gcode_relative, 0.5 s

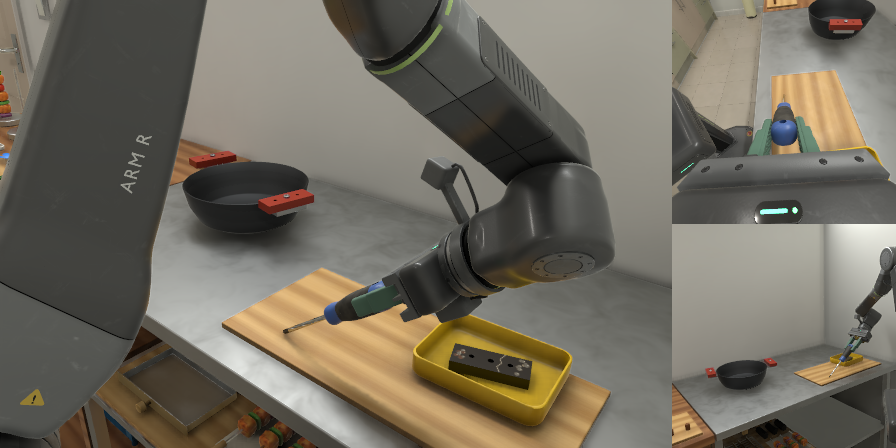R 327 288 989, -61 49 -62, 63 78 0, 32. Base. Camera 295 -232 1312, -2 91 -41, 100 3 1

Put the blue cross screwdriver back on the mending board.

G91 G1 X16.5 Y-18.7 Z-47.0 A2.7 B-4.2 C0.0 S28.3
